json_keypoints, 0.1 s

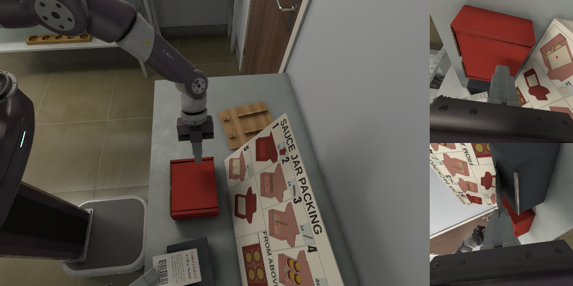R 415 -229 116, 80 53 -28, -31 -3 -95, 0. L 542 63 136, 0 -47 -88, 100 1 -1, 0. Base. Camera 560 -226 734, 5 48 -87, 100 -9 1
{"right": {"points": [319.2, -293.0, 149.5, 418.3, -228.8, 125.6, 411.9, -229.5, 106.3]}, "left": {"points": [543.0, 119.6, 241.9, 552.5, 63.5, 135.7, 532.5, 63.3, 136.0]}, "base": [0.0, 0.0, 0.000]}

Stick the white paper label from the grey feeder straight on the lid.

{"right": {"points": [320.0, -287.0, 180.2, 418.8, -222.5, 156.5, 412.6, -223.0, 137.5]}, "left": {"points": [542.2, 120.0, 242.3, 551.7, 63.9, 136.2, 531.7, 63.7, 136.4]}}
